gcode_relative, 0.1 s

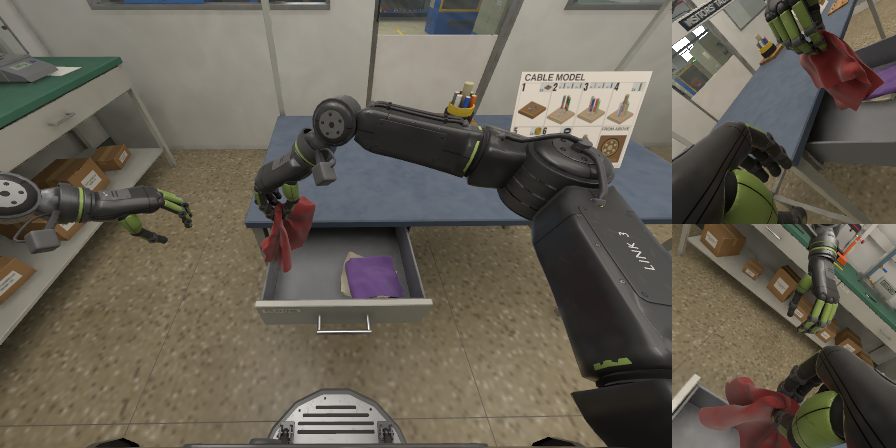R 451 115 959, 0 7 -100, -1 100 7, 0, tips 15 43 122, 21 58 125, 4 58 125, -13 53 121, -28 55 109. L 443 349 919, 15 -18 -97, -63 74 -23, 41, tips 15 -19 124, 21 -75 125, 4 -75 125, -13 -75 122, -28 -78 110. Base. Head 0 48. Camera 101 3 1319, 67 0 -74, 0 -100 0

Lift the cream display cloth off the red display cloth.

T1 G91 G1 X0.2 Y0.6 Z-0.5 A-0.1 B1.2 C0.0 S0.0
T2 G91 G1 X0.0 Y0.0 Z0.0 A0.0 B0.0 C0.0 S41.4
